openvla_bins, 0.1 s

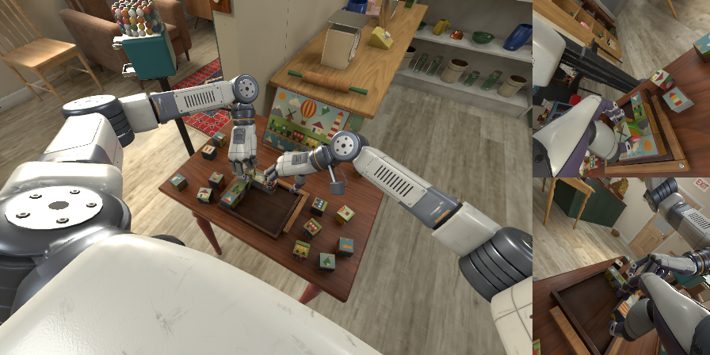R 45 27 645, -19 55 81, -97 -24 -7, 47, tips 15 16 125, 24 78 126, 6 78 126, -10 40 66, -21 40 60. L -56 -23 673, 25 62 75, 26 -78 56, 33, tips 15 -22 124, 23 -70 126, 6 -70 125, -10 -43 56, -22 -41 51. Camera 629, 0 -59 -81

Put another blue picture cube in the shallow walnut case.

134 136 121 128 117 108 124 128 128 128 128 128 128 128 128 128 128 128 128 128 128 128 129 135 124 128 135 138 50 128 128 128 128 128 128 128 128 128 128 128 128 128 128 128
